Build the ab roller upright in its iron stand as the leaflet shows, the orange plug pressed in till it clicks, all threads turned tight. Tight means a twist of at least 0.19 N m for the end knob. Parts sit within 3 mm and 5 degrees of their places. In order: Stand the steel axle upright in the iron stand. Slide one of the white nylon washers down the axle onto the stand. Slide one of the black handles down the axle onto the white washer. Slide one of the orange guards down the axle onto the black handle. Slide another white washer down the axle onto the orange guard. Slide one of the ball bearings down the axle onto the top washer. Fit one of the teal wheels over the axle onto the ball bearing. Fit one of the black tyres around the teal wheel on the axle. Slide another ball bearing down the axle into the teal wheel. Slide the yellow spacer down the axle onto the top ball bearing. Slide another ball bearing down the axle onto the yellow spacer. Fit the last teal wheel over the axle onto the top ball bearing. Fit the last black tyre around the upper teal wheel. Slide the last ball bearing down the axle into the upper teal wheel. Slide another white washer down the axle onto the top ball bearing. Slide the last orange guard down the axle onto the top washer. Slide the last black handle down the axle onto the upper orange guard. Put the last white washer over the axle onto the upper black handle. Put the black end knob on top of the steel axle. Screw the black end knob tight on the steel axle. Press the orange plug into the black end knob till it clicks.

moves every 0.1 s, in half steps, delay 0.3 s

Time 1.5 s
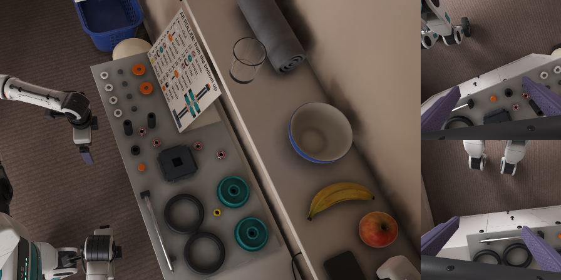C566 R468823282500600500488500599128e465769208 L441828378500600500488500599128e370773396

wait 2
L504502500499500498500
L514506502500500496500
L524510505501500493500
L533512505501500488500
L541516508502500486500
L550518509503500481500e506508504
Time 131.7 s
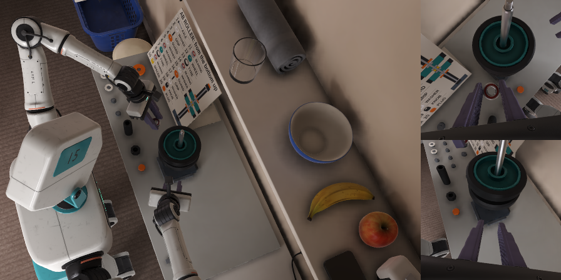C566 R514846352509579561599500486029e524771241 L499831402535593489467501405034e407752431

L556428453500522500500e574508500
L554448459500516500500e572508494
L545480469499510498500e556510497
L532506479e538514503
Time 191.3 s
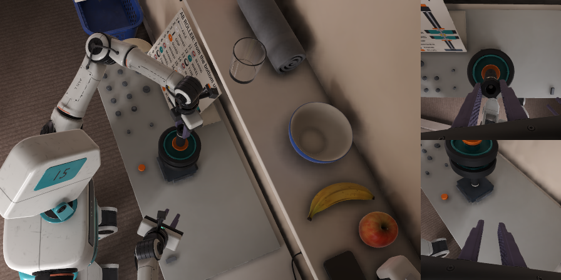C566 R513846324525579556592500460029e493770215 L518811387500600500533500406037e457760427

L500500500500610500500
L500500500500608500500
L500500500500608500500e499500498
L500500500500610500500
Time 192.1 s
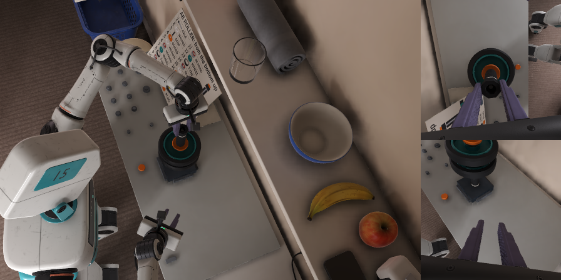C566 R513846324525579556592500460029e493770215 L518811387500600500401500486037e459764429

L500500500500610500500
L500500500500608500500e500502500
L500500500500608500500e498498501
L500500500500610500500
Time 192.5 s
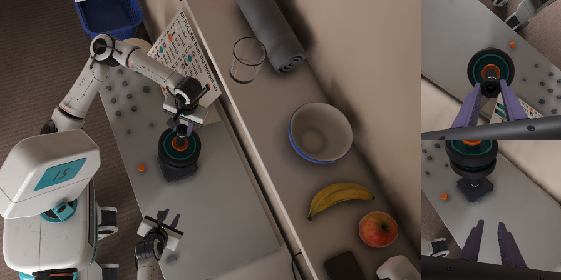C566 R513846324525579556592500460029e493770215 L518812387500600500423500563037e459763428

L500500500500610500500e498498501
L500500500500600500500
L500500500500584500500
L500500500500556500500
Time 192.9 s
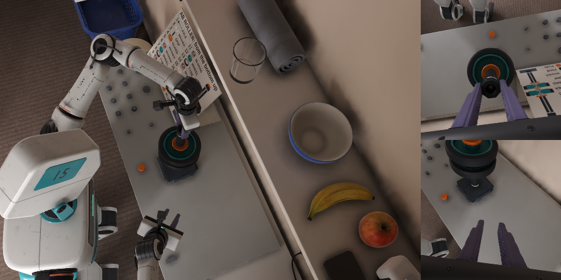C566 R513846324525579556592500460029e493770215 L518812387500600500493500600037e459763429

L500500500500524500500
L500500500500506500500
hold
hold
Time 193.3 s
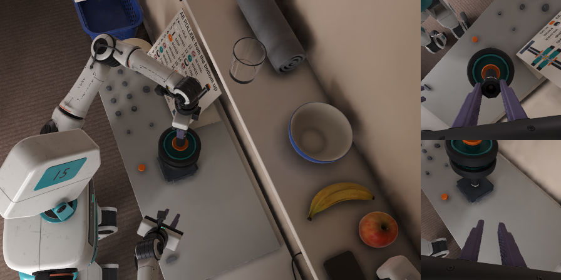C566 R513846324525579556592500460029e493770215 L518812387500600500527500596037e459764429

L500500500500500500514
hold
hold
hold
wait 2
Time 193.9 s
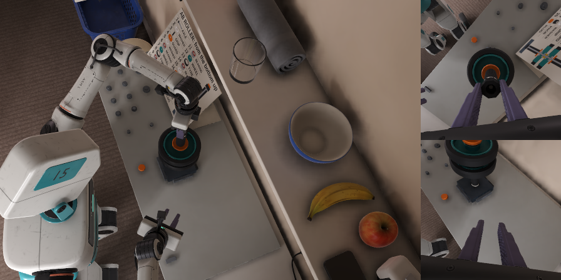C566 R513846324525579556592500460029e493770215 L518812387500600500528500596051e459764429

L500500500500484500500
L500500500500456500500
L500500500500430500500
L500500500500408500500e493490494
L500500500500396500500
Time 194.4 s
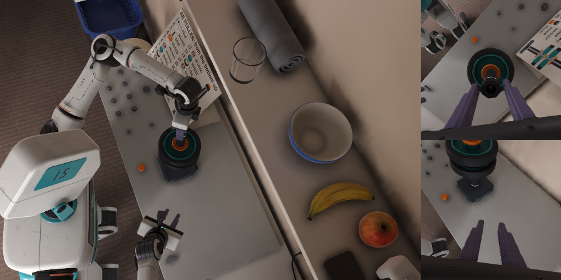C566 R513846324525579556592500460029e493770215 L518812387500600500518500598051e458763429

L500500500500392500500
L500498500500390500500
L500500500500390500500e490484493
L500500500500392500500
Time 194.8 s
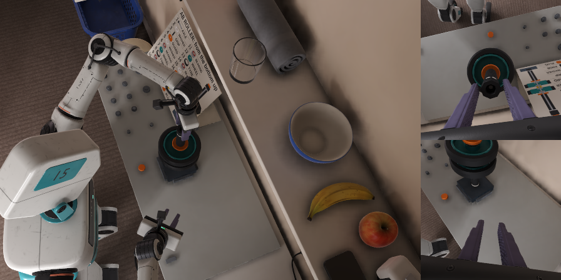C566 R513846324525579556592500460029e493770215 L518812387500600500450500587051e457760427

L500500500499392498500
L500500500499390498500
L500500500500392500500e490482487
L500500500500392500500e496490491
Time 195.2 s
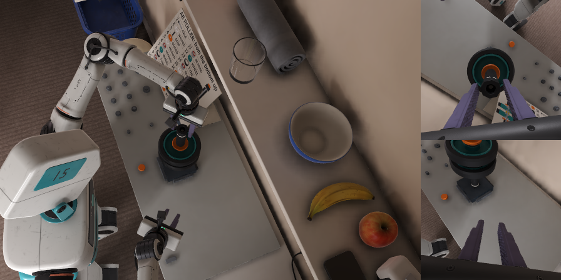C566 R513846324525579556592500460029e493770215 L518812387500600500402500521051e454755424

L500500500500392500500e498494496
L500500500500392500500e501500502
L500500500500390500500e500500500
L500500500500390500500e501502502
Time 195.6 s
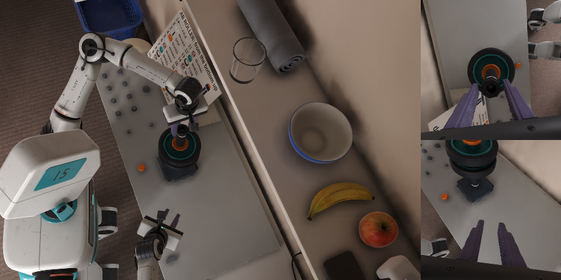C566 R513846324525579556592500460029e493770215 L518812387500600500418500442051e453752422

L500500500500392500500e499498498
L500500500500392500500e499500498
L500500500502392499500e500500500
L500500500502390499500e500500500
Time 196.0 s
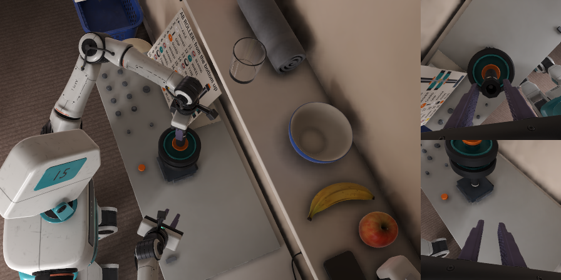C566 R513846324525579556592500460029e493770215 L518812387500600500498500400051e453752422

L500500500500390500500e501502502
L500500500500392500500e500500500
L500500500500392500500e501502502
L499500498500392500500e501502502
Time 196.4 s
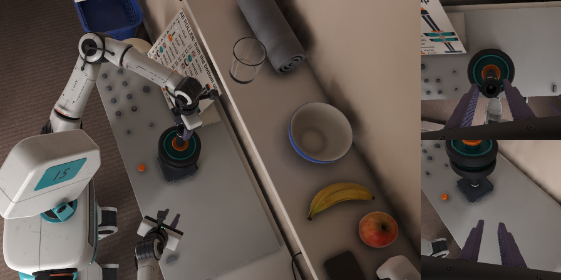C566 R513846324525579556592500460029e493770215 L518812387500600500565500424051e453753422

L500500500500390500500e500500500
L500500500500400500500
L500500500500418500500
L500500500500444500500e495490494
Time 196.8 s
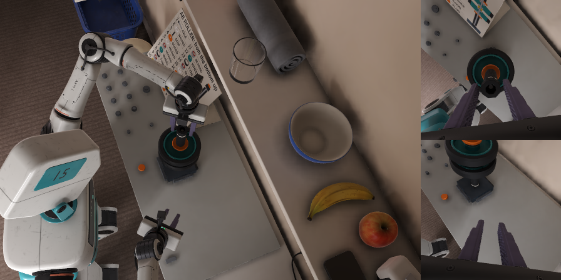C566 R513846324525579556592500460029e493770215 L518812387500600500600500496051e453753423

L500500500500474500500
hold
hold
L500500500500502500473
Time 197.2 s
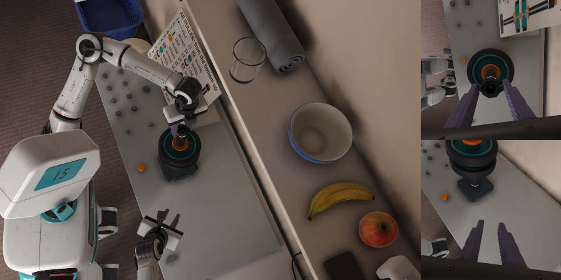C566 R513846324525579556592500460029e493770215 L518812387500600500588500548051e451750421

hold
L500500500
hold
hold
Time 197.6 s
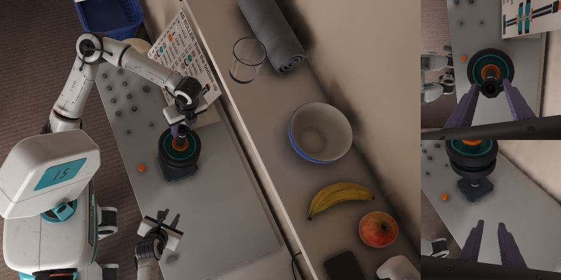C566 R513846324525579556592500460029e493770215 L518812387500600500587500548051e451750421

hold
L500500500500516500500
L500500500500542500500
L500500500500570500500
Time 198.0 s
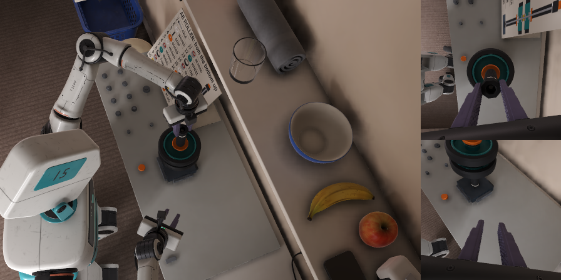C566 R513846324525579556592500460029e493770215 L518812387500600500588500547037e451750421

L500500500500594500500e514524516
L500500500500606500500
L500500500500608500500
L500500500500608500500e515522513
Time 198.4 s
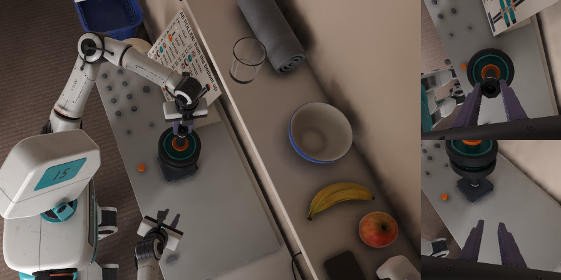C566 R513846324525579556592500460029e493770215 L518812387500600500600500501037e453753423

L500500500500608500500
L500500500500608500500
L500500500500610500500e512520508
L500500500500610500500
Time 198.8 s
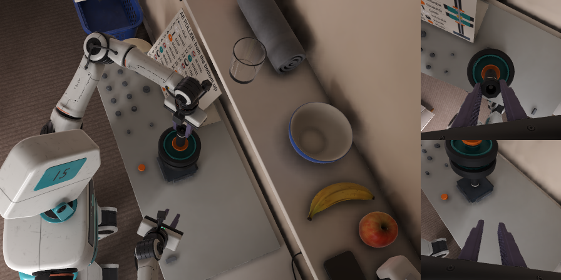C566 R513846324525579556592500460029e493770215 L518812387500600500561500420037e456758426

L500500500500608500500e512520508
L500500500500608500500
L500500500500610500500e503504501
L500500500500610500500
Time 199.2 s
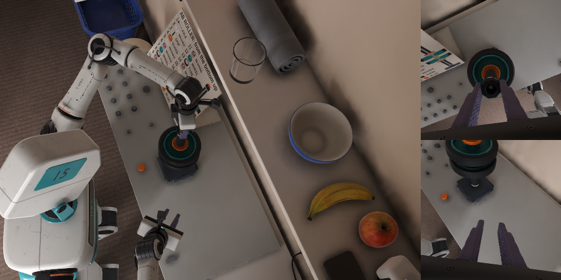C566 R513846324525579556592500460029e493770215 L518812387500600500492500400037e458762428

L500500500500610500500e500498500
L500500500500608500500
L500500500500608500500
L500500500500610500500e499500498
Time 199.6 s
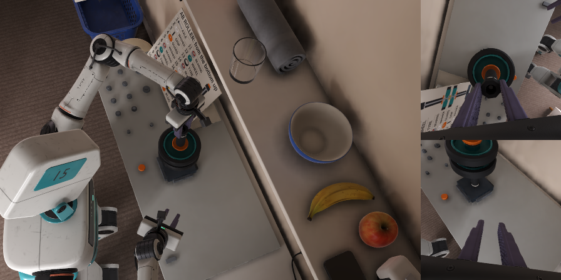C566 R513846324525579556592500460029e493770215 L518812387500600500421500439037e458763428

L500500500500610500500
L500500500500608500500e499496498
L500500500500608500500
L500500500500610500500e500498500
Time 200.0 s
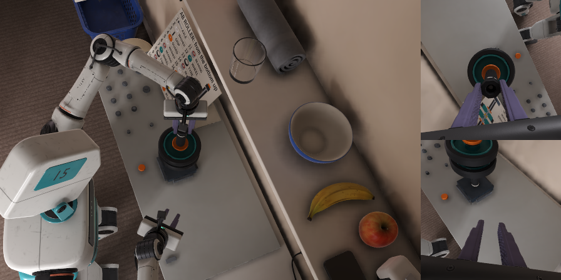C566 R513846324525579556592500460029e493770215 L518812387500600500401500517037e459764429

L500500500500610500500
L500500500500608500500e500500500
L500500500500608500500
L500500500500600500500
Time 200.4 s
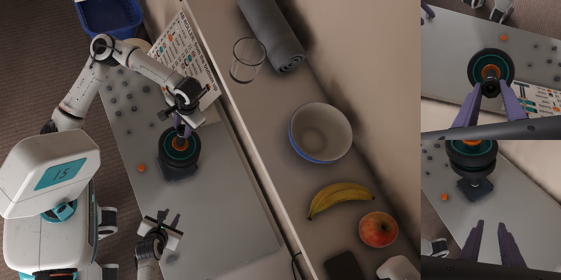C566 R513846324525579556592500460029e493770215 L518812387500600500446500584037e459764429

L500500500500584500500
L500500500500556500500
L500500500500526500500
hold
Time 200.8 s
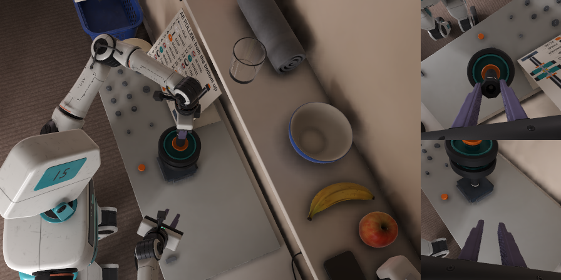C566 R513846324525579556592500460029e493770215 L518812387500600500522500598037e459765429

hold
L500500500500500500514
hold
hold
hold
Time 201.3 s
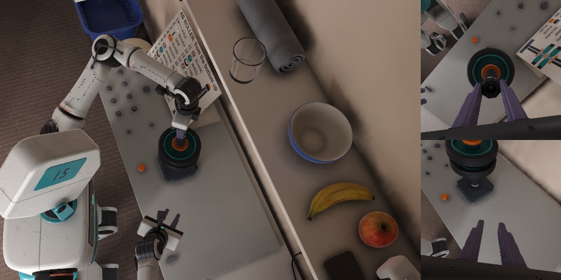C566 R513846324525579556592500460029e493770215 L518812387500600500528500596037e459765429

L500500500500494500500
L500500500500470500500
L500500500500442500500
L500500500500418500500
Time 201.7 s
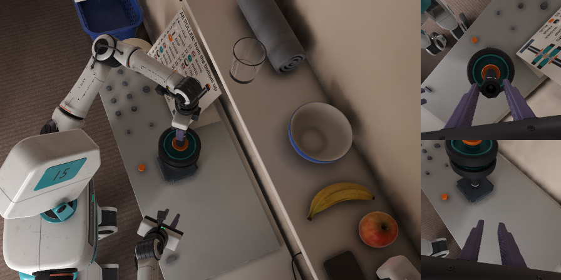C566 R513846324525579556592500460029e493770215 L518812387500600500526500597051e459765429

L500500500500400500500
L500498500500392500500e490484493
L500498500500392500500
L500500500500392500500
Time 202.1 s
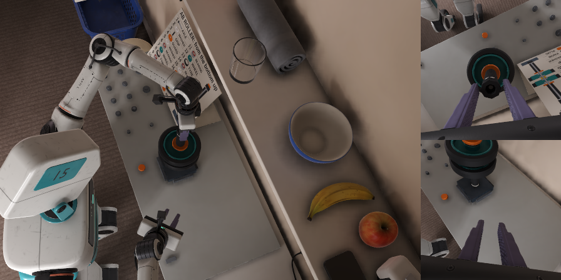C566 R513846324525579556592500460029e493770215 L518812387500600500459500591051e457761428

L500500500500390500500e490482491
L500500500500390500500
L500500500500392500500
L500500500500392500500
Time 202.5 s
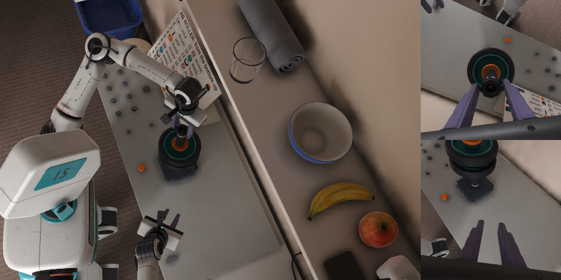C566 R513846324525579556592500460029e493770215 L518812387500600500409500540051e455758426

L500500500500392500500e490482487
L500500500502392499500e497496497
L500500500502392499500
L500500500500390500500e498500501
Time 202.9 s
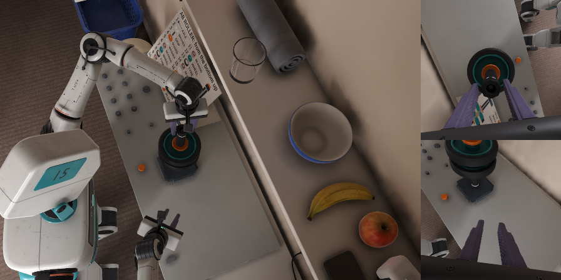C566 R513846324525579556592500460029e493770215 L518812387500600500408500460051e453753423

L500498500499390498500e500504504
L501500502500392500500e499502503
L500502500500392500500e503502501
L499502498500392500500e500500500
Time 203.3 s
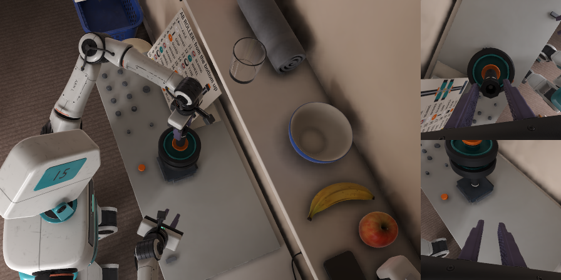C566 R513846324525579556592500460029e493770215 L518812387500600500468500405051e453753423

L499500498500392500500e501502502
L500498500500390500500e499498498
L501500502500390500500e500500500
L500500500500392500500e499498498
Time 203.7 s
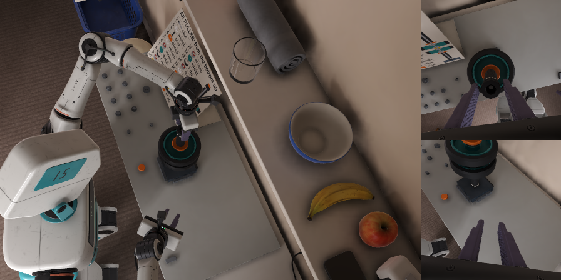C566 R513846324525579556592500460029e493770215 L518812387500600500548500412051e453753423

L500500500500392500500e500500500
L500500500500392500500e503502501
L500500500501394502500e502500499
L500500500501408502500
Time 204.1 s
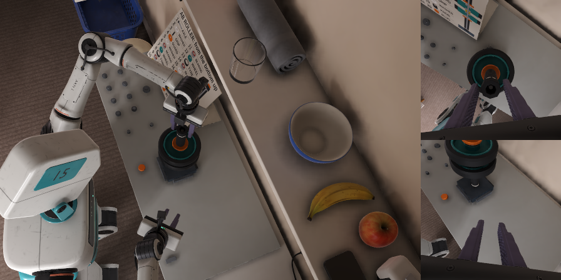C566 R513846324525579556592500460029e493770215 L518812387500600500597500476051e452753423

L500500500500428500500
L500500500500460500500
L500500500500486500500
L500500500
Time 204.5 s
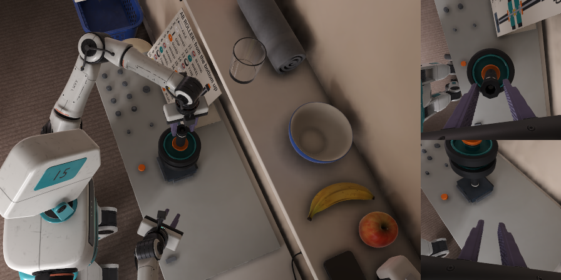C566 R513846324525579556592500460029e493770215 L518812387500600500590500543051e452751421

L500500500500502500473
hold
L500500500
Le502506504
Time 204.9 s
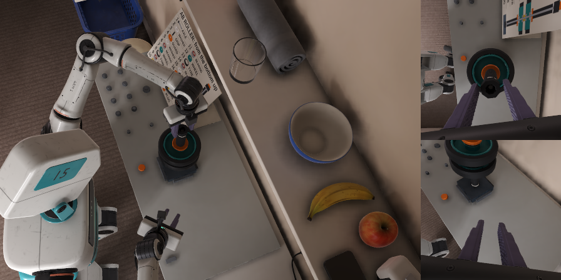C566 R513846324525579556592500460029e493770215 L518812387500600500587500549051e451750421

L500500500500504500500
L500500500500528500500
L500500500500558500500
L500500500500584500500e511520515
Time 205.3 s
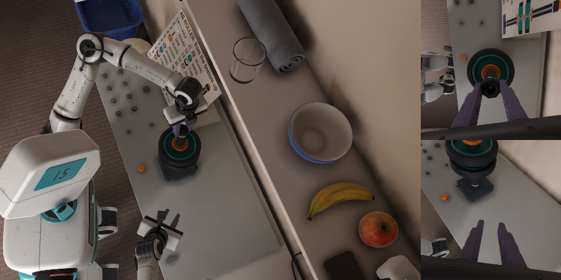C566 R513846324525579556592500460029e493770215 L518812387500600500588500547037e452751421

L500500500500600500500
L500500500500608500500
L500500500500608500500e513524514
L500500500500608500500
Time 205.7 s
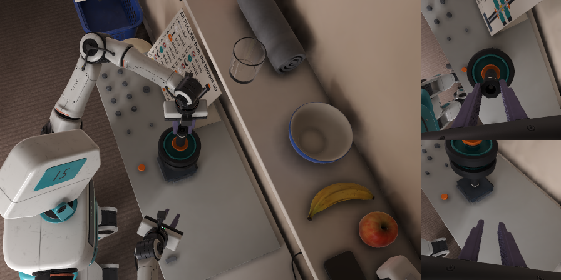C566 R513846324525579556592500460029e493770215 L518812387500600500598500480037e454754424

L500500500500610500500
L500500500500610500500e512520512
L500500500500608500500
L500500500500608500500
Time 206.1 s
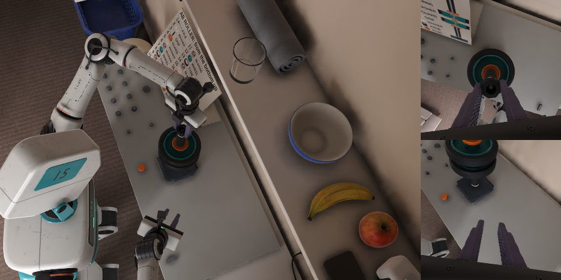C566 R513846324525579556592499460029e493770215 L518812387500600500551500414037e456759426

L500500500500608500500e510520509
L500500500500610500500
L500500500500610500500e502504499
L500500500500608500500
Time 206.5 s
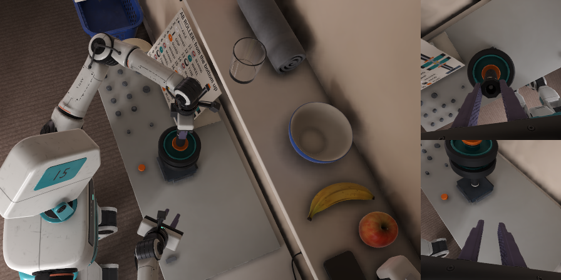C566 R513846324525579556592500460029e493770215 L518812387500600500472500404037e458763428

L500500500500608500500e499496498
L500500500500610500500
L500500500500610500500e499496498
L500500500501608502500
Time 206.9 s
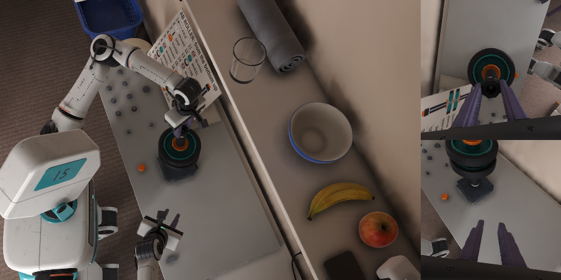C566 R513846324525579556592499460029e493770215 L518812387500600500415500447037e459764429

L500500500500608500500e502500499
L500500500500610500500
L500500500500610500500
L500500500500608500500e499496498
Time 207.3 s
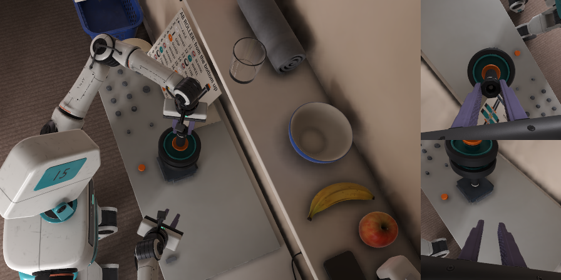C566 R513846324525579556592500460029e493770215 L518812387500600500404500526037e458764429

L500500500500608500500
L500500500500610500500e498496496
L500500500500608500500
L500500500500592500500
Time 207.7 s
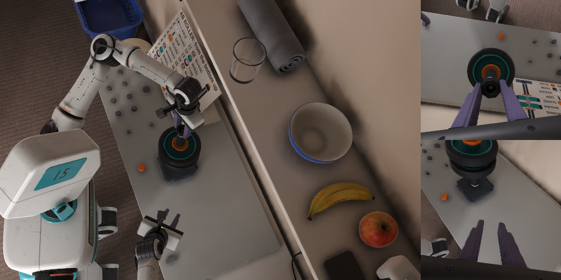C566 R513846324525579556592500460029e493770215 L518812387500600500454500589037e459764429

L500500500500572500500
L500500500500540500500
hold
L500500500500502500500
